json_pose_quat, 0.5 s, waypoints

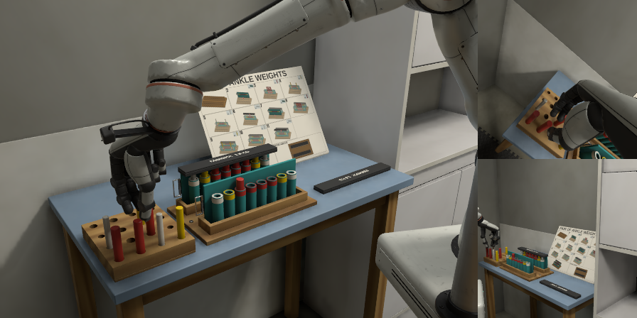R 264 649 935, 1 -1 -100, 87 49 0, 23, tips 21 44 177, 33 89 178, 9 89 178, -14 57 94, -30 55 85. Base. Camera -548 593 1357, 91 -16 -38, -18 -98 -1
{"arm": {"position": [0.264, 0.649, 0.935], "rotation": [0.004, 0.507, 0.862, -0.001], "gripper": 0.023, "thumb": [0.021, 0.044, 0.177], "index": [0.033, 0.089, 0.178], "middle": [0.009, 0.089, 0.178], "ring": [-0.014, 0.057, 0.094], "little": [-0.030, 0.055, 0.085]}, "base": [0.000, 0.000, 0.000]}

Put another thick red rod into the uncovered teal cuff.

{"arm": {"position": [0.261, 0.653, 0.916], "rotation": [0.003, 0.506, 0.862, 0.000], "thumb": [0.021, 0.044, 0.176], "little": [-0.030, 0.056, 0.085]}}
